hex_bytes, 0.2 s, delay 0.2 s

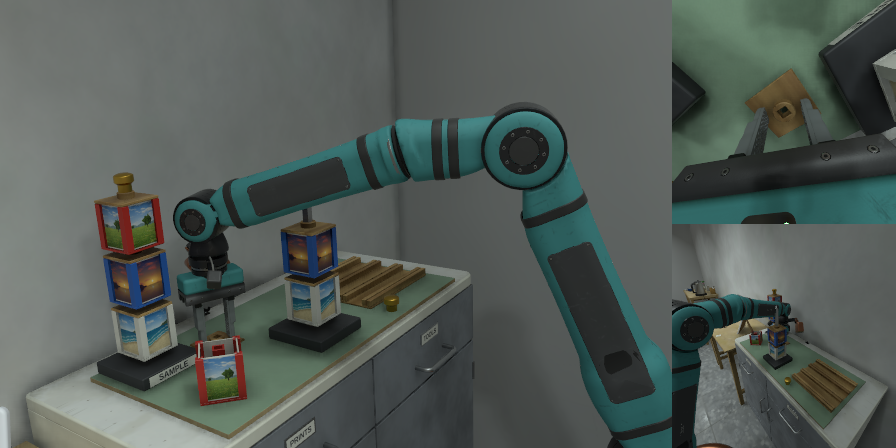R -249 489 1103, 0 100 0, -87 0 -50, 42. Camera 520, -1 26 97, 100 6 0

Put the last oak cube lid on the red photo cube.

7FE7FA800800800800FAA
